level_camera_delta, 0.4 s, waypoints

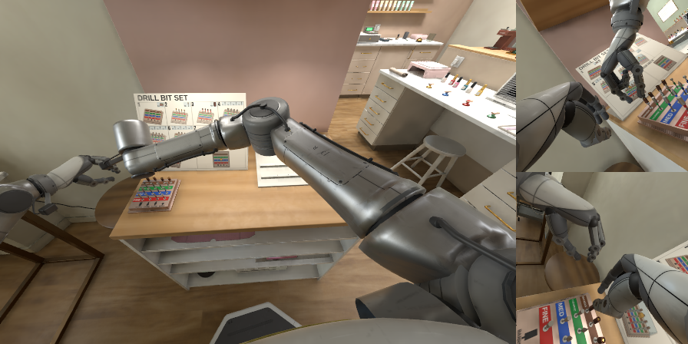R -417 445 439, -5 100 5, -75 -7 66, 4, tips 16 36 134, 17 65 135, 6 47 80, -10 43 71. L -515 440 423, 21 82 53, -30 57 -76, 15, tips 16 -35 134, 24 -66 136, 6 -66 135, -11 -67 131. Base. Head -14 45. Camera 516, 0 71 71, 100 0 0

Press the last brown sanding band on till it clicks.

R500513499500500500500t500499500i500499500m500500500r500500500 L500500500500499500499t500501501i500500500m500500501r500499500 B500500500 E501500
